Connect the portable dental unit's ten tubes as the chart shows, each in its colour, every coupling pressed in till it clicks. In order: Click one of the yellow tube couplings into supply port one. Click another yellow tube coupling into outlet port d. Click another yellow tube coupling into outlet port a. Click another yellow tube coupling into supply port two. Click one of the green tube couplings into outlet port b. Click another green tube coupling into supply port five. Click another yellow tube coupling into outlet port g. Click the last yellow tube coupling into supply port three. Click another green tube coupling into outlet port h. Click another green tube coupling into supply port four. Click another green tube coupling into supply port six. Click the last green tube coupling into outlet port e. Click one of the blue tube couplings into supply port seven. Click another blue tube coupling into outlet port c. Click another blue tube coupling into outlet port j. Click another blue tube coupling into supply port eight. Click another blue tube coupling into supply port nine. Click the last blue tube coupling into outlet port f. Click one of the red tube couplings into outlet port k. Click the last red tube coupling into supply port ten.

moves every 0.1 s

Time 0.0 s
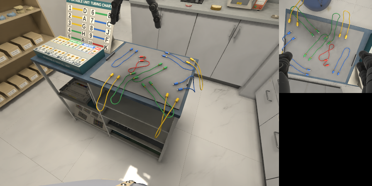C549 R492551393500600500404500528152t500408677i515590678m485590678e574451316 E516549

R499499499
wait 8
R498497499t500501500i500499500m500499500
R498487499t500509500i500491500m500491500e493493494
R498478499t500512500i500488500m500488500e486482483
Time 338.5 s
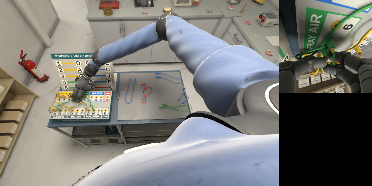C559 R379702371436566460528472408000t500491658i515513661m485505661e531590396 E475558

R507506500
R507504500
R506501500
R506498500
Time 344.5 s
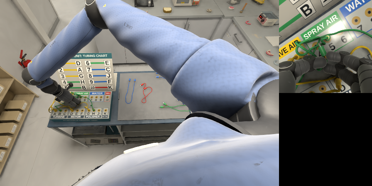C559 R383705360503598519582508444000t500491659i515510660m485505661e465562375 E475558

hold
R501499499
hold
hold
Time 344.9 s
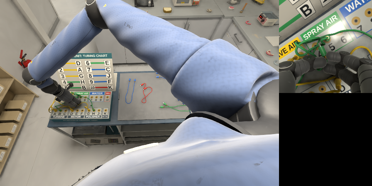C559 R383705360503598519582508444000t500491659i515510660m485505661e466562375 E475558

R499490498499502502500
R498482497497504504500
R499483499492509510500e533498522
R500487502487513515500e553506532
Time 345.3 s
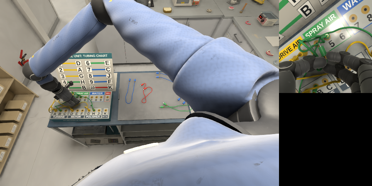C559 R382700360497599513577511437000t500491659i515510660m485505661e473560380 E475558

R501489506484516518500t500508495i500494497m500492496
R500490506482517519500t500510494i500493497m500491495
R499489507480517518500t500511493i500492496m500490494
R498490508478517518500t500512492i500491495m500489493
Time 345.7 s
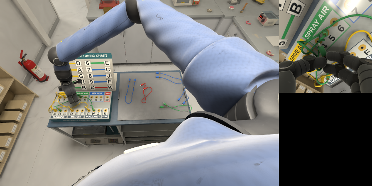C559 R381695361472596492556509417000t500491659i515510660m485505661e501569393 E475558

R496492509476517517500t500513491i500490494m500488493
R496494509475516516500
R495497509476514515500
R495502508477512513500e539543494
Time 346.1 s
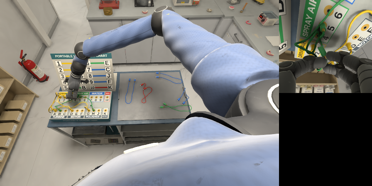C559 R378692365448580470534487407000t500491659i515510660m485505661e526587396 E475558

R495508506482509510500
R494512502488506506500
R496509499494503503500
R498503498498501502500t500510493i500493496m500490494
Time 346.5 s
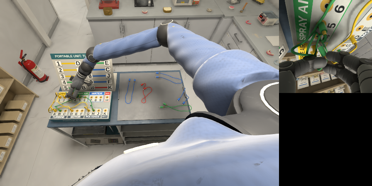C559 R376696366438568461527472408000t500491659i515510660m485505661e532598393 E475558

Rt500509494i500494496m500491495
Rt500507496i500496498m500493497
R500499499
Rm500493496
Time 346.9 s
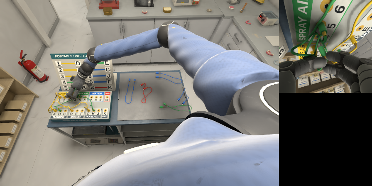C559 R376696367437567461527472408000t500491660i515510660m485505662e533599393 E475558

hold
R498499498
hold
hold
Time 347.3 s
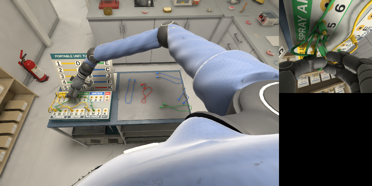C559 R375696367437567461527472408000t500491660i515510660m485505661e533599393 E475558

hold
R499500501
R497502503
R497506502
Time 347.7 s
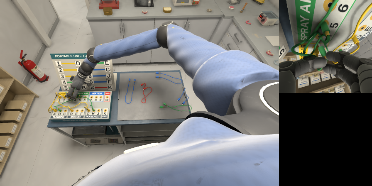C559 R375697368437567461527472408000t500491660i515510660m485505661e532599392 E475558

R499509500
R502506497
R504502496
R503500496
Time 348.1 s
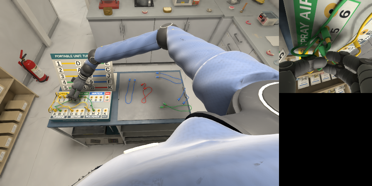C559 R376700367437567461527472408000t500491660i515510660m485505661e532601392 E475558

R502500497
R501503498
R500505498
R500504499
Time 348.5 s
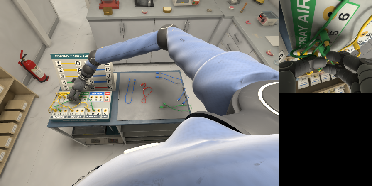C559 R376701367437567461527472408000t500491660i515510660m485505661e533601392 E475558

R501503500t500508495i500494497m500492496
R503502502t500509494i500493496m500491495
R505501503t500510493m500490494
R506501505t500511492i500491495m500489494
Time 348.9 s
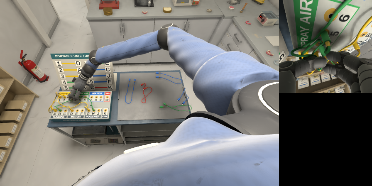C559 R377701368437567461527472408000t500491660i515511661m485505661e533601392 E475558

R506500506t500512491i500490494m500488493
R507500506t500513491
R506501505
R504502504
